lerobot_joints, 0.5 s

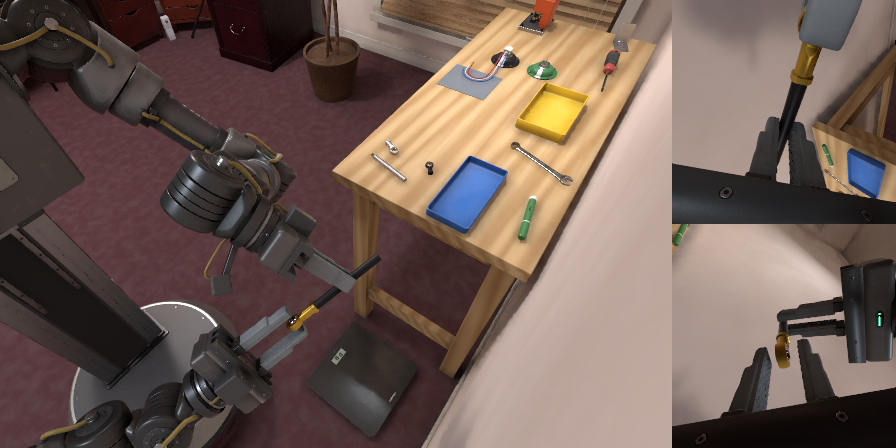R joints 38 2 -67 76 5 19 91, 549 202 188, 34 88 34, -65 -4 75, 27. L joints 34 25 -28 128 -2 -112 95, 576 285 225, 72 29 -62, -68 47 -56, 11. Torso joints 735. Camera 747 85 683, -40 46 -79, 79 61 -5
{"right_j1.pos": 38.0, "right_j2.pos": 1.8, "right_j3.pos": -66.6, "right_j4.pos": 76.4, "right_j5.pos": 5.5, "right_j6.pos": 18.6, "right_j7.pos": 90.7, "right_grip.pos": 24, "left_j1.pos": 33.8, "left_j2.pos": 24.7, "left_j3.pos": -27.5, "left_j4.pos": 128.0, "left_j5.pos": -2.4, "left_j6.pos": -111.6, "left_j7.pos": 95.4, "left_grip.pos": 10, "t1.pos": 734.8}

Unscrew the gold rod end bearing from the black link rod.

{"right_j1.pos": 38.3, "right_j2.pos": 1.1, "right_j3.pos": -66.4, "right_j4.pos": 75.8, "right_j5.pos": 5.3, "right_j6.pos": 18.4, "right_j7.pos": 90.7, "right_grip.pos": 24, "left_j1.pos": 33.7, "left_j2.pos": 24.7, "left_j3.pos": -27.5, "left_j4.pos": 128.0, "left_j5.pos": -2.4, "left_j6.pos": -111.6, "left_j7.pos": 95.4, "left_grip.pos": 0, "t1.pos": 734.8}
